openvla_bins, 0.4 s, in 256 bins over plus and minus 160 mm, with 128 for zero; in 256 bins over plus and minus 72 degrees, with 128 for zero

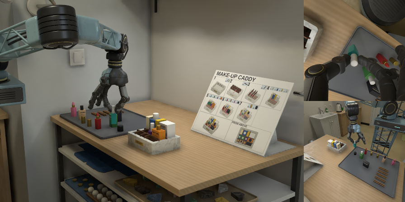R -165 27 1732, -5 97 25, -90 -16 41, 11, tips 0 -19 175, 30 97 175, 0 15 177, -30 99 175. Camera 544, -1 -97 -22

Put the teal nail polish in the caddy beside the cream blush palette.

183 96 83 129 187 142 0 128 128 128 128 128 128 128 128 128 128 125 129
